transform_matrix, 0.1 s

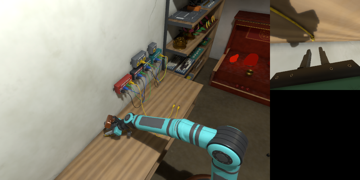R 818 154 65, 63 49 -60, -61 79 0, 27. Camera 213 449 1037, 52 -51 -68, -73 -68 -6
matrix: -0.469 -0.615 0.634 0.818 -0.367 0.789 0.493 0.154 -0.803 -0.002 -0.595 0.065; gripper: 0.027

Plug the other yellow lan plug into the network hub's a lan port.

matrix: -0.473 -0.608 0.638 0.823 -0.363 0.794 0.488 0.157 -0.803 -0.001 -0.596 0.049
